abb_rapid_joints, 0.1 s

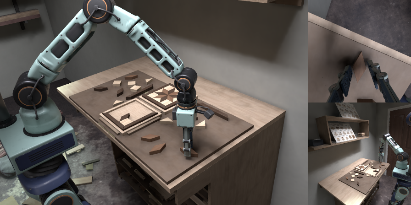R joints 24 45 -22 97 22 43 -4, 428 -337 50, -1 0 -100, -79 -61 1, 41. Torso joints 440. Base. Camera -132 -950 736, 49 71 -50, 78 -61 -10
MoveAbsJ [24.0,45.2,-22.0,96.6,22.1,42.9,-4.2], vmax, fine, tool0;
g_MoveTo 41.2;
Set_torso [439.7];
Set_base [0.0,0.0,0.0];

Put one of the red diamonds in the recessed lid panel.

MoveAbsJ [24.0,45.2,-22.0,96.5,22.1,42.9,-4.2], vmax, fine, tool0;
g_MoveTo 22.2;
Set_base [0.0,0.1,0.0];
